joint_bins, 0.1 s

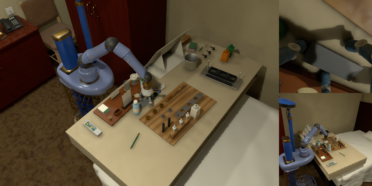R joints -19 44 0 95 1 41 109, 532 159 884, 0 1 -100, -1 -100 -1, 71, tips 0 -44 147, 38 22 146, -37 22 146. Torso joints 579. Base. Camera 1343 -759 2332, -47 48 -74, 75 66 -5

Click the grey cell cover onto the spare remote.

128 129 128 125 128 130 128 129 128 128 128 128 128 128 128 128 128 128 128 128 128
